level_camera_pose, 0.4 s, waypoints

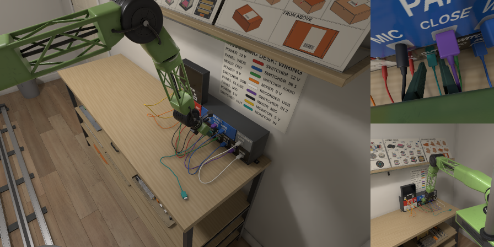R 123 819 893, 47 80 38, 63 0 -78, 30. Base. Camera 1676, 1 65 76, 100 -1 0
R531705473547580538563500422030 B500500500

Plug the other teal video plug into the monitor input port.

R520697463554580528546500411030
